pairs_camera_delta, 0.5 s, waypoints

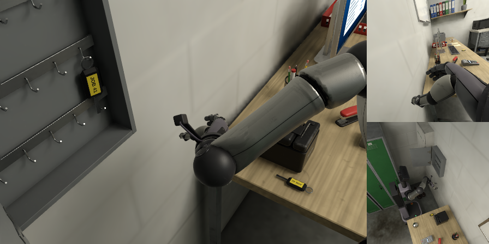R 30 13 732, -52 -3 85, 77 -45 45, 63, tips 12 2 104, 17 76 105, 3 77 105, -10 77 102. Camera 868, -6 -75 -66

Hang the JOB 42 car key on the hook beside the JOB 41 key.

position x=+123 y=+49 z=+168 rotation rx=-13.3 ry=+9.9 rz=-15.3 grip=+1 thumb thumb_x=+0 thumb_y=+0 thumb_z=+0 index index_x=+0 index_y=+0 index_z=+0 middle middle_x=+0 middle_y=+0 middle_z=+0 ring ring_x=+0 ring_y=+0 ring_z=+0
